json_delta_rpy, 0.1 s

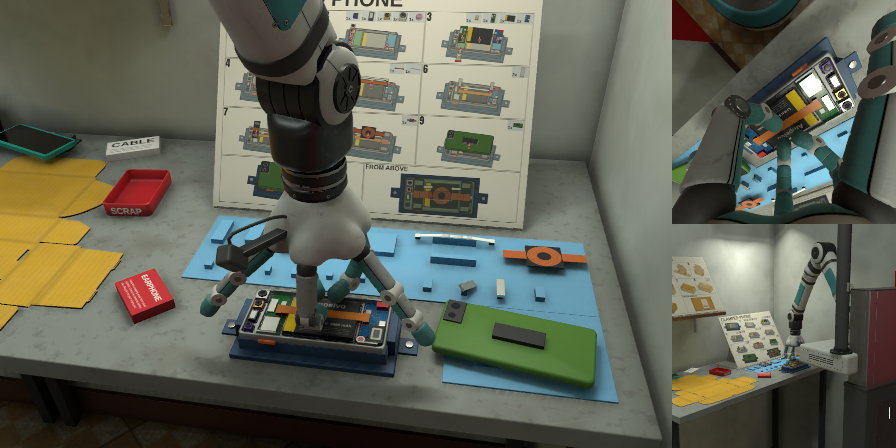R 513 -48 40, -1 0 -100, 98 21 -1, 17, tips 0 -16 133, 113 -37 129, 10 14 133, -10 14 133, -111 -36 131. Base. Camera 81 -281 485, 74 37 -57, 42 -91 -4

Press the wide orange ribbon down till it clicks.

{"arm": {"position": {"x": 6.4, "y": 1.4, "z": 5.4}, "middle": {"middle_x": -0.4, "middle_y": -1.3, "middle_z": -0.2}, "little": {"little_x": -0.8, "little_y": -0.5, "little_z": -1.1}}}
